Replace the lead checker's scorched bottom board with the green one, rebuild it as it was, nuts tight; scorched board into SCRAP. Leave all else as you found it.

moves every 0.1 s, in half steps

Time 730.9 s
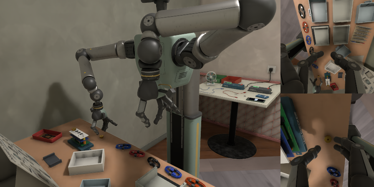C518 R430649530500600500569500572035t500473645i523526647m500526646r477600631e403541588 L507578407500600500422500438018t500518645i523397629m500483647r477397629e579496400

R498512507
R496526512
R498534511
R500534504
R501526502
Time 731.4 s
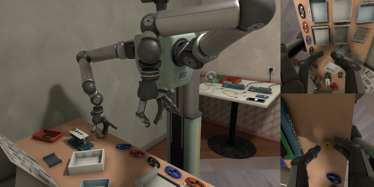C518 R430657532500600500569500572035t500473645i523526647m500526646r477600631e403545589 L506578407500600500422500438018t500518645i523397629m500483647r477397629e579496400

R501518502
R503508501
R503502501
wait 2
Rt500503500i500496500m500497500r500502498
Rt500506500i500493500m500493500
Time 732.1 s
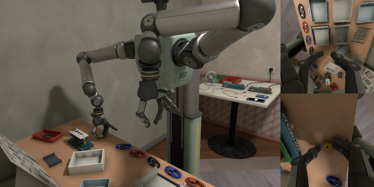C518 R430659532500600500569500572035t500473645i523526647m500525646r477600631e404546589 L506578407500600500422500438018t500518645i523397629m500483647r477397629e579496400

Rt500509500i500490500m500490500
Rt500511500i500489500m500489500
Rt500501500i500499500m500499500
Rt500503499i500498499m500498499r500502498
R501500502t500506497i500497498m500494497r500499501
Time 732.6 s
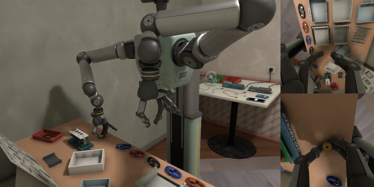C518 R430658532500600500569500572022t500480645i523516647m500519647r477599632e404546589 L506578407500600500422500438018t500518645i523397629m500483647r477397629e579496400

Rt500509496i500494497m500492496r500495504
R501490502t500508497m500492497r500494505
R500472500t500509497i500495498m500490497r500493505
R502452499t500508498i500497500r500494504
R502436499t500507498m500489497
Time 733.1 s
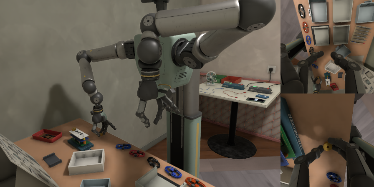C518 R430653532500600500569500572018t500483643i523510644m500519646r477591638e403544590 L506578407500600500422500438018t500518645i523397629m500483647r477397629e579496400

R499422498500496500500r500495503
R495410493500488500500t500507498i500498499m500488496r500494503e498448505
R487416483501468502500
R478440470501440502500i500498499r500495503
R470464460501422502500t500508497r500495503
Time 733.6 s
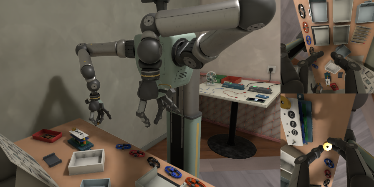C518 R427633528499600500549501587018t500482644i523509644m500518647r477584642e403532591 L507578407500600500422500438018t500518645i523397629m500483647r477397629e579496400

R466482457501418504500
R466494457501416504500e493486453
R467498459503416503500e493484453
R467498459503416503500
R467498459501416504500
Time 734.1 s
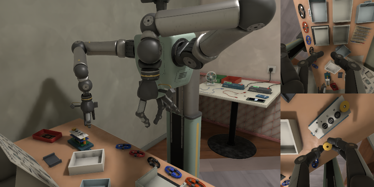C518 R417630516496600500472499596018t500483644i523509644m500518647r477580645e401528580 L506578407500600500422500438018t500518645i523397629m500483647r477397629e579496400

R469500465501422504500
R473500470503432503500
R483500479503454503500
R495498491501480502500
Rt500506498i500499500m500489497r500500499
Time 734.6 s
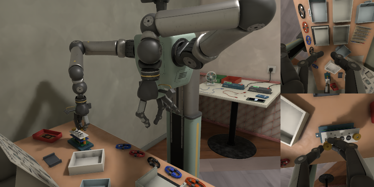C518 R411631509493600500429495571018t500483644i523509644m500518647r477580645e401527573 L506578407500600500422500438018t500518645i523397629m500483647r477397629e579496400

Rt500505499i500501500m500491497
Rr500499500
Rr500498501
R500502500i500499500
R501516497
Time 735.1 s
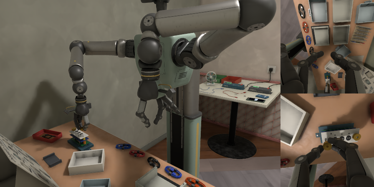C518 R411631509493600500429495571018t500482645i523510644m500518647r477578645e401527573 L506578407500600500422500438018t500518645i523397629m500483647r477397629e579496400

R505528496
R506526498
R502516499e500506489
R501512502e500504494
R501510502e500504494
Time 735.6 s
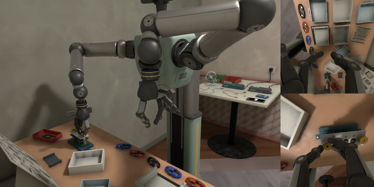C518 R412637508493600500430495571018t500482645i523509644m500518647r477577645e400530571 L506578407500600500422500438018t500518645i523397629m500483647r477397629e579496401

R501510502
R503510501
R501506502
hold
hold
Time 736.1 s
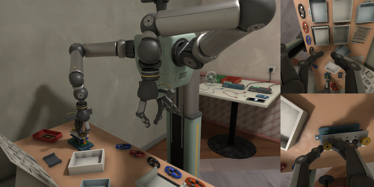C518 R412639508493600500430495571018t500482645i523510644m500518647r477577645e400531570 L506578407500600500422500438018t500518645i523397629m500483647r477397629e579496400

R502500499497546497500t500508497i500497499m500489497
R503500497494594496500
R502500495496612495500t500509497i500497499m500488496
R500500496496616495500e500514500
R500500494498614494500
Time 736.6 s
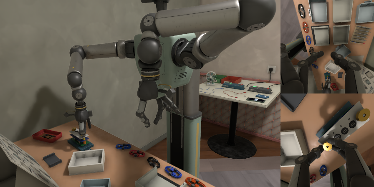C518 R412639507497600500488500599018t500483644i523509644m500518647r477577645e400535571 L506578407500600500422500438018t500518645i523397629m500483647r477397629e579496400

R498500494499616496500
R496500495499614498500
R496500495500616500500
R495500498500616500500e501514497
R495502498499614503500
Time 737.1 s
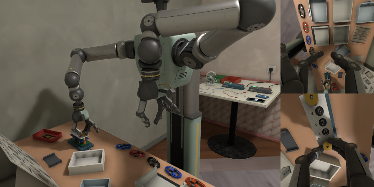C518 R411639506500600501588499548018t500483644i523509644m500518647r477577645e401539572 L506578407500600500422500438018t500518645i523397629m500483647r477397629e579496400

R494500500499614503500e501508502
R494500502501616502500e499494498
R494502502501614502500
R495500504501612502500
R496500506498614501500e500500506
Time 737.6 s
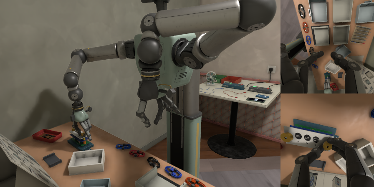C518 R409639506500600501589500455017t500483644i523508644m500518647r477577645e401541573 L507578407500600500422500438018t500518645i523397629m500483647r477397629e579496400

R496502506499614503500e499488503
R497500508501614502500
R499500509501616502500
R499502509500616500500e500498500
R501502508500614500500e499492498
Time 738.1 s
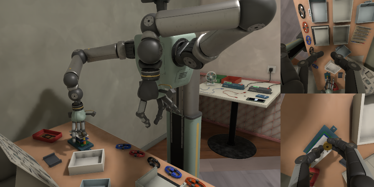C518 R409639507500600500492500400017t500483645i523508644m500518646r477577645e401540575 L507578407500600500422500438018t500518645i523397629m500483647r477397629e579496400

R503500507501614502500e500500500
R505500507501614502500
R505502507501614502500
R507502506500608500500
R504500505500566500500
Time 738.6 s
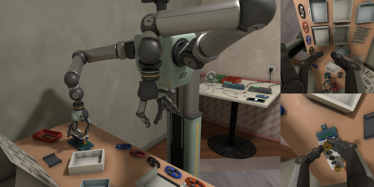C518 R410639508500600500409500458018t500482645i523508644m500518646r477577645e401543577 L507578407500600500422500438018t500518645i523397629m500483647r477397629e579496400

R501500504500522500500
hold
hold
Rt500507498m500491498
R501500504500496500500t500502499i500499500m500497499
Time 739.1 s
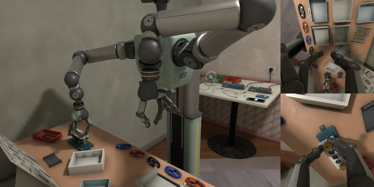C518 R410639509500600500406500467018t500482645i523508644m500518647r477577645e401543577 L507578407500600500422500438018t500518645i523397629m500483647r477397629e579496400

R501500504500494500500t500499500i500501500m500501500
R501500502500492500500
R501500502500488500500t500499500i500501500
R501498502500480500500t500499500i500501500m500501500e498488490
R499494503500454500500t500497500i500503500m500503500
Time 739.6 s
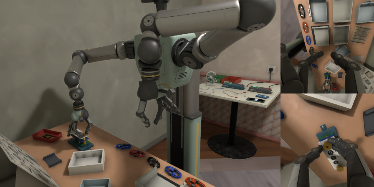C518 R410639509500600500410500457021t500480645i523510644m500520647r477577645e401542577 L506578407500600500422500438018t500518645i523397629m500483647r477397629e579496400

R498490501500426500500t500494500i500511501m500506500r500508496
R497492497499404498500t500495500i500513502m500504500r500516491
R496496495499390498500i500512502m500502500r500519488
R499500496500384500500i500505501r500515490e498486484
R499498496500384500500m500499500r500510492
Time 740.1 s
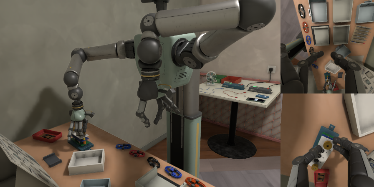C518 R409638508500600500489500401031t500475645i523524646m500524647r477597634e401539575 L506578407500600500422500438018t500518645i523397629m500483647r477397629e579496400

R500496494499384498500r500507495
R502498495499386498500e499484485
R503500497497382499500
R503500497498382501500r500500499
R506498498500384500500e500482483
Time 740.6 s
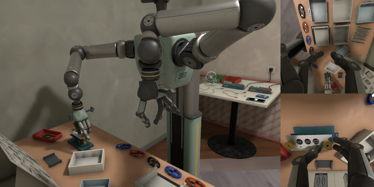C518 R409638506500600500583500444031t500475645i523524646m500523647r477601631e400535572 L506578407500600500422500438018t500518645i523397629m500483647r477397629e579496400

R506498500500384500500r500501499
R506498498499384498500
R506498500499384498500r500503498e501480485
R507498502500384500500r500504497
R508498503500384500500r500502498
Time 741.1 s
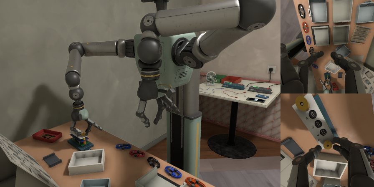C518 R411638506500600500588500548031t500475645i523524646m500523647r477602629e400529569 L506578407500600500422500438018t500518645i523397629m500483647r477397629e579495400

R506500504499384498500
R505498507499384498500
R505498507497384499500r500502498
R505498507497384499500e501496502
R504502509500382500500e500498500
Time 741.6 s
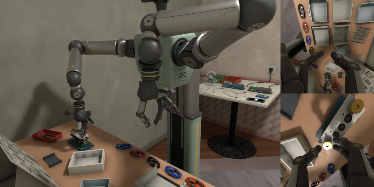C518 R412638507500600500509500600031t500475645i523524646m500523647r477601631e401527568 L507578407500600500422500438018t500518645i523397629m500483647r477397629e579496400

R501504508500384500500e500506500
R498504507500386500500e500508500
R498504507499392498500
R500502504499432498500
R501500502500476500500
